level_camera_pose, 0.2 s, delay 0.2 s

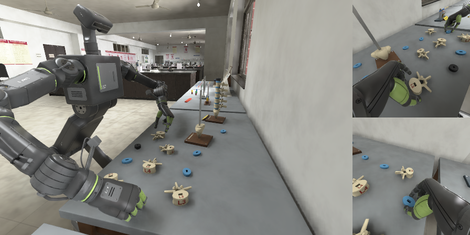R -121 376 371, 10 88 47, 98 -2 -19, 15, tips 16 25 124, 15 67 125, 6 44 69, -10 41 61, -21 40 55. L -86 342 853, -29 90 -32, -75 0 66, 45, tips 15 -5 124, 15 -88 125, 6 -44 74, -10 -40 66, -21 -39 60. Base. Camera 391, 0 31 95, 100 1 0
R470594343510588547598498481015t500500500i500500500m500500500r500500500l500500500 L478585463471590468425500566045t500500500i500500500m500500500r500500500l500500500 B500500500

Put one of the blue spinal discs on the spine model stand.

R470591343511588547598498481000t500512497i501489497m500500495r500501496l500501496
